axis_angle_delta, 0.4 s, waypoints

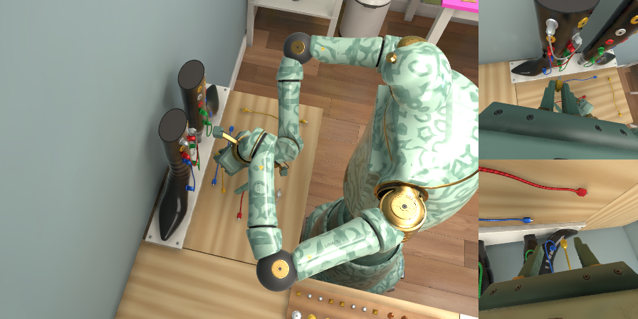R 487 85 109, 68 46 -58, -53 85 6, 60. L 523 117 320, 53 -22 -82, -38 -92 0, 14. Base. Camera 348 730 1459, 9 -47 -88, -97 -22 2

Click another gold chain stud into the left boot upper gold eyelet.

right position: 1.5 4.0 0.0; rotation: -0.60 -0.49 0.63 4.4
left position: -0.3 -1.1 0.1; rotation: -0.02 0.03 1.00 2.1; gripper: 0.0
base: 0.0 0.0 0.0
